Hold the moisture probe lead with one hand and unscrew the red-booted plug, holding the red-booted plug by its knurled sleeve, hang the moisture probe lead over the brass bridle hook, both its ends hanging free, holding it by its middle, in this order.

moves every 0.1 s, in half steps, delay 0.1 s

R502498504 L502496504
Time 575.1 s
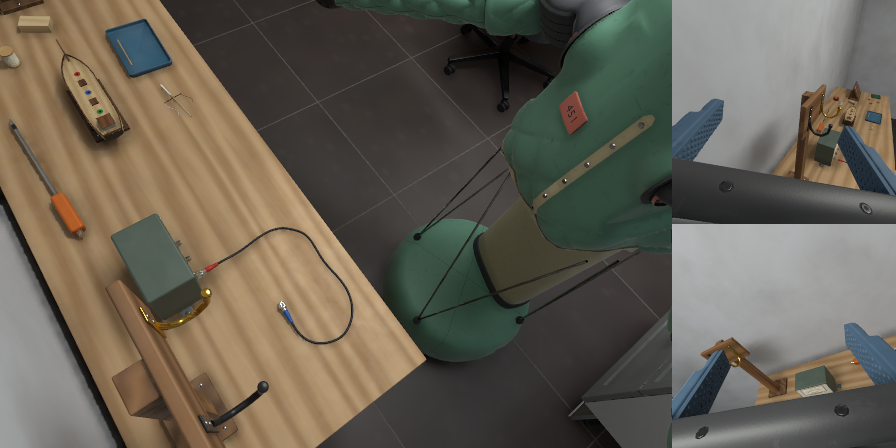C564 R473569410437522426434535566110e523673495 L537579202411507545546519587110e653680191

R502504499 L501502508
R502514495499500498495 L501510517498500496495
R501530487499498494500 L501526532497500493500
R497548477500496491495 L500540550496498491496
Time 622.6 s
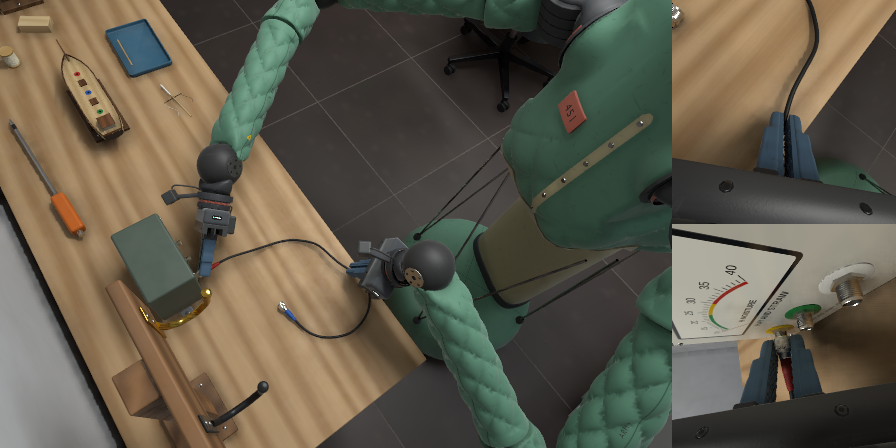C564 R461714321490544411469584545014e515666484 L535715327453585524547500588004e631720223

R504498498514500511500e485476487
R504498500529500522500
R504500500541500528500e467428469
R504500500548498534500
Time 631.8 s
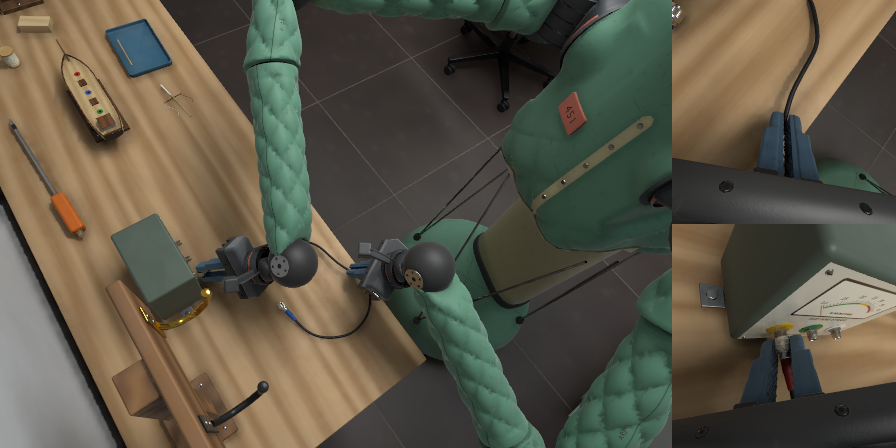C564 R459714323417554513462427556014e497627431 L535715326453585525547500588004e631720223

R505496507534500522500
hold
R505496507504500500500
hold
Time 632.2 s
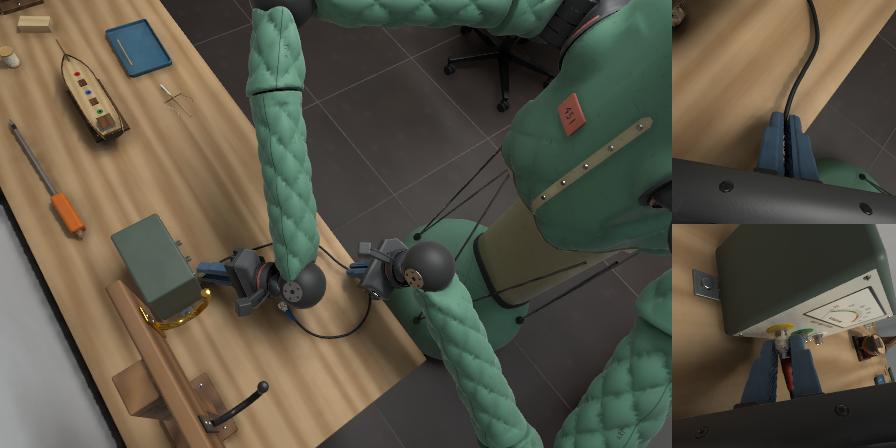C564 R459714323410538522472413540014e497623417 L535715327453585525547500588004e630720223

hold
R507498506
R510498507
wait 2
R506498504501502497510
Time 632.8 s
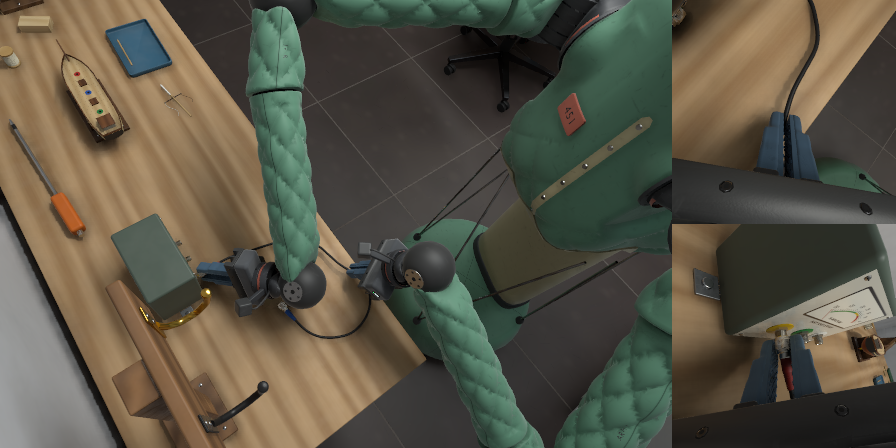C564 R459714323410538522472412540014e497623417 L535715326453585525547500588004e631720223

R503498501497502497509
R503498501478500485500
R500500500458500468500
R499502503435500452500
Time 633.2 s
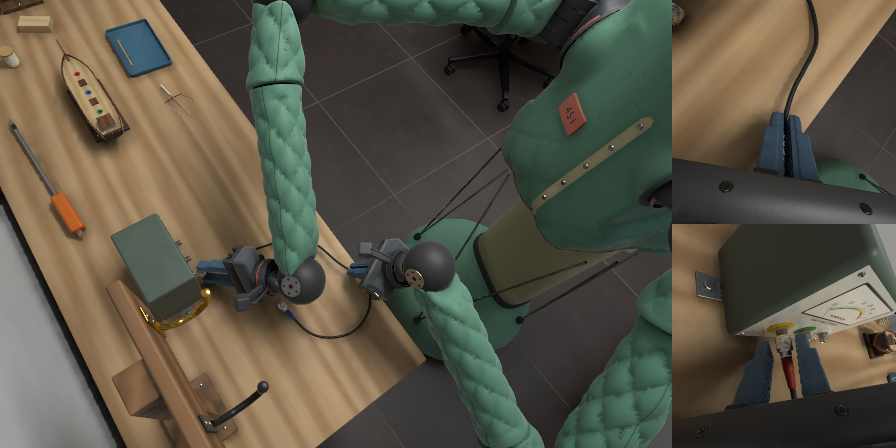C564 R460714323414547517466420549023e497624420 L535715327453585525547500588004e631720223

R502502499420500443500e505548646
R502498499414500439500
R505498496412500438500e527570652
R505500498412500438500
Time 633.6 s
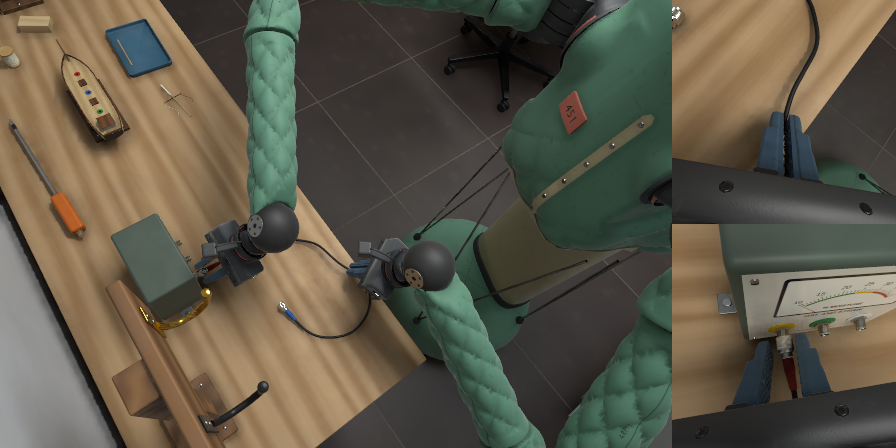C564 R460715322441578480444479580023e498633450 L535715327453585525547500588004e631720223

R505496496415498441500e540574616
R502494499425498448500
R501492497438500457500
R504494498444500461500
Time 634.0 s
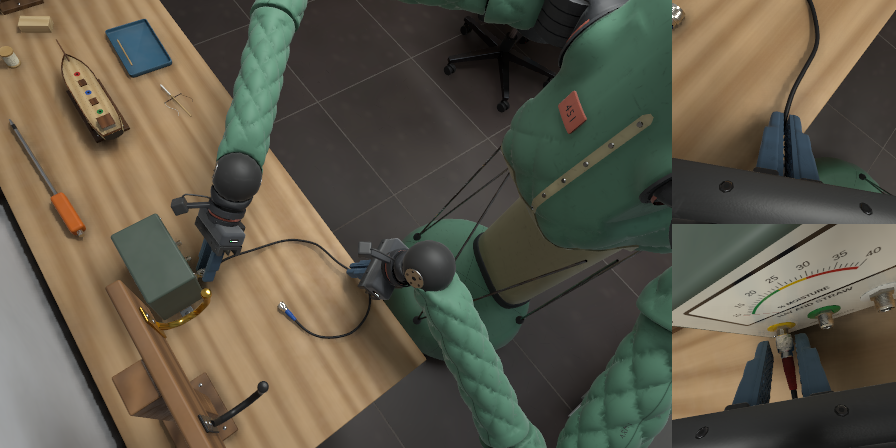C564 R461714321473571435449547572023e506647475 L535715327453585524547500588004e632720223

R502494499448500466500
R502496499454500470500
R502494499464500477477
R502496499478500485500
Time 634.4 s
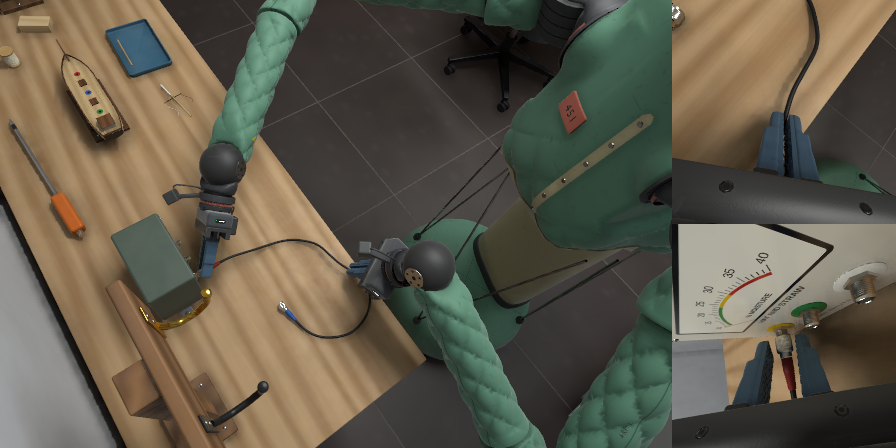C564 R461714321488549414465579550023e512658483 L535715327453585524547500588004e631720223

hold
R504496498
R504496498503500503500
R504498498517500514500e479460483
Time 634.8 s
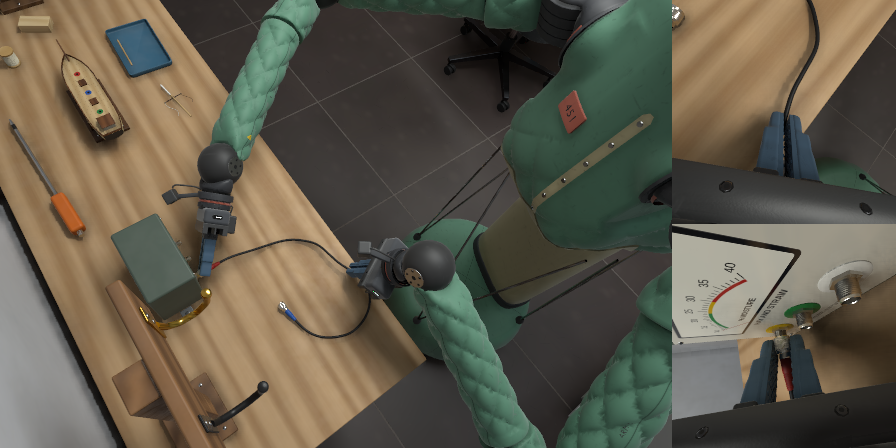C564 R461714321489544411469584545014e515666485 L535715327453585524547500588004e631720223

R504498500533500525500
R504500500541498530500
R504500500545498533500
R503500501548498534500
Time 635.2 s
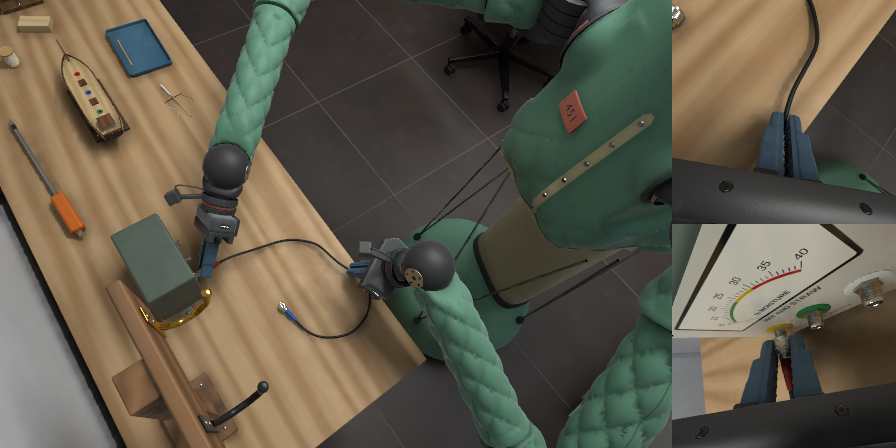C564 R461714321479563425455562564014e509651481 L535715327453585524547500588004e631720223

R503500503554498539500
R503500503564498546500e466450417
R503500503569498548500
R503498503572496549500e466440384
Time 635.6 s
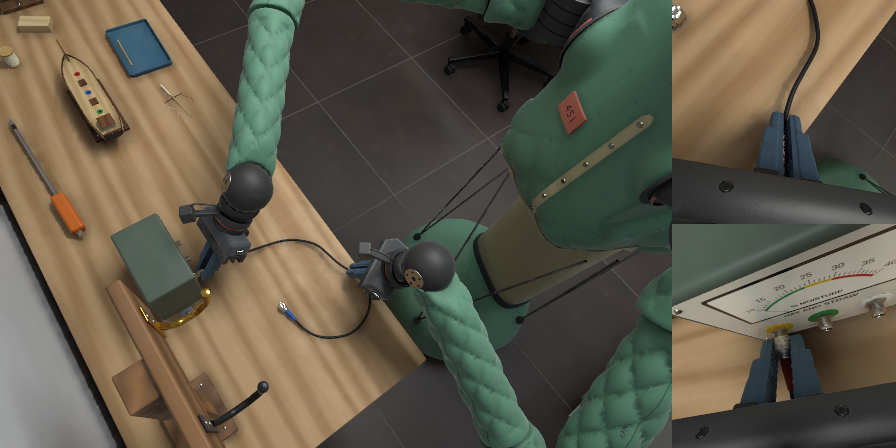C564 R460714322455579458444511582014e503641469 L535715326453585524547500588004e632720223

R502498504571496547500
R502496505569498548500e480452365
R502496505572498549500
R502496505572498549500e495462354
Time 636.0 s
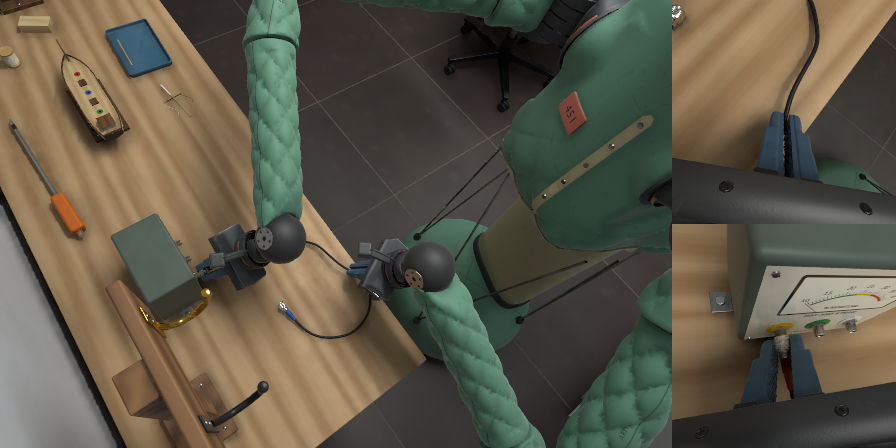C564 R460714323427568499451449571014e497629444 L535715326453585525547500588004e631720223

R504494505562498543500
R504494505549500531500
R504494505528500518500
R504496505511500506500
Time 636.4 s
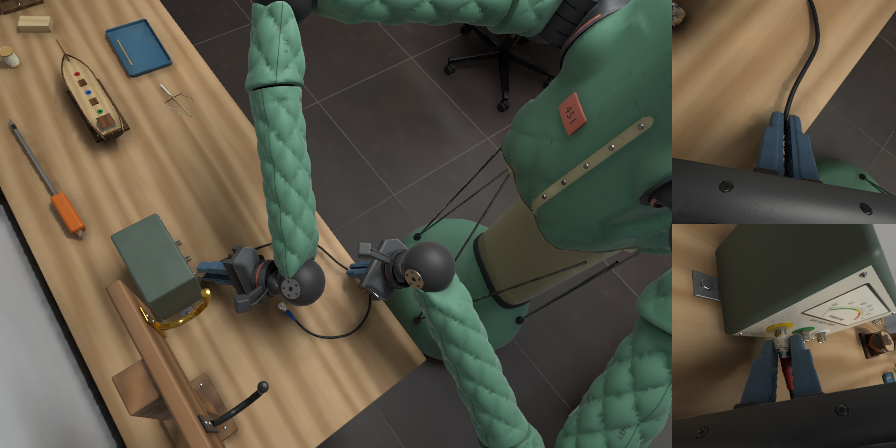C564 R459714323411540522472414542014e497622418 L535715326453585525547500588004e631720223

hold
hold
R507496506
R509496505
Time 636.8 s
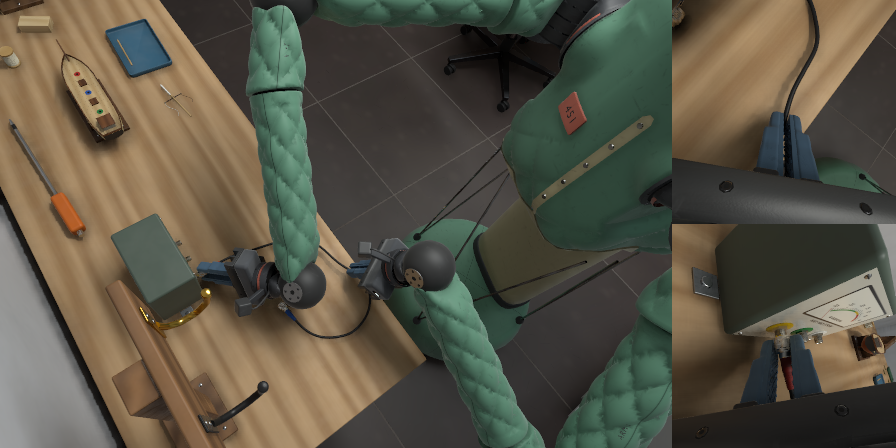C564 R459714323410538522472412540014e497621415 L535715327453585525547500588004e631720223

hold
hold
R505496502500500500510
R502496499497500497509
R502498499479500483500
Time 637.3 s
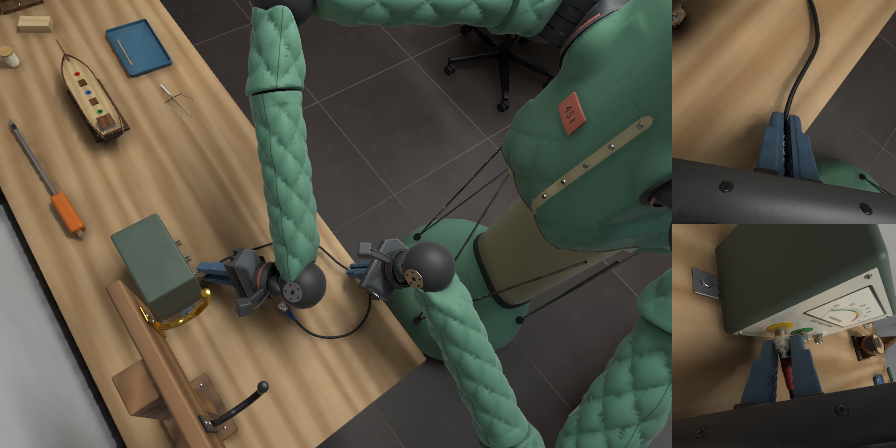C564 R459714323410538522473412540014e497621415 L535715326453585525547500588004e631720223

R500500500458500468500
R499502503436500454500e496534620
R503502501420500443500
R504500498415500441500e514564657
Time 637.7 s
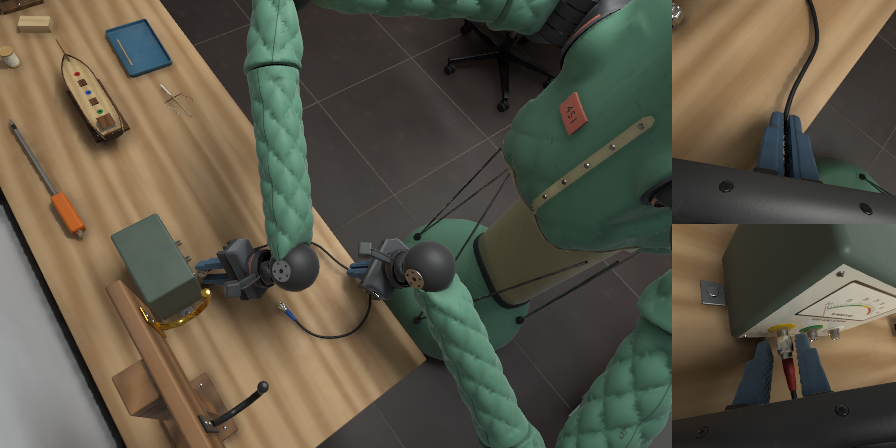C564 R460714323421561508456435562023e497625432 L535715327453585525547500588004e631720223

R504500498412500438500
R505498496411498436500e535582640
R505496496412498438500e540576620
R504494498426500450500
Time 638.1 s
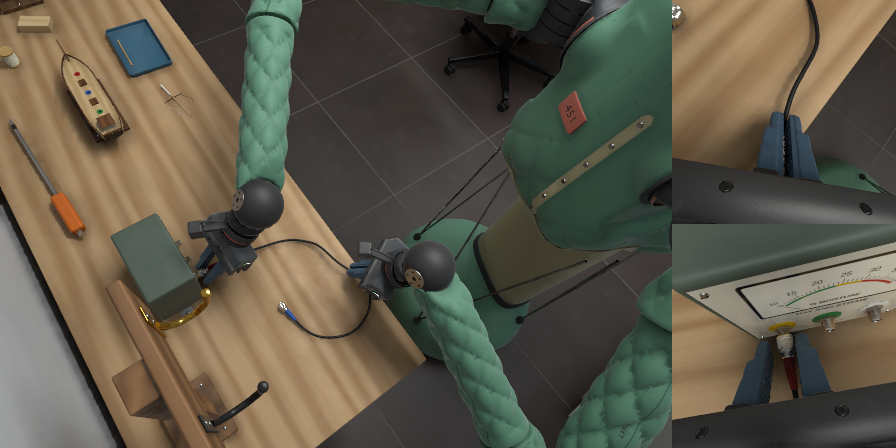C564 R461715322455580461443508582023e502639464 L535715326453585525547500588004e631720223

R502496499438500457500
R504496498441500460500
R502492499448500466500e532578532
R502494499454500470500e536598523
